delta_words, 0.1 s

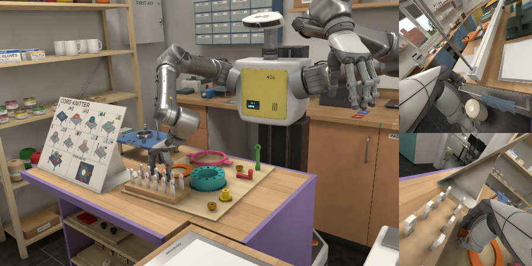R -155 484 1084, -1 100 0, -83 -1 56, 26, tips 15 29 134, 25 71 136, 7 72 135, -10 44 72. L 316 167 757, 0 100 0, -14 0 99, 104, tips 9 10 133, 25 -112 135, 7 -113 135, -11 -113 131. Base. Camera 1362, -1 30 96, 100 5 0

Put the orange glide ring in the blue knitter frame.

R right 0 close 9t501505500i500494500m500495500r500500500 L right 0 B500500500
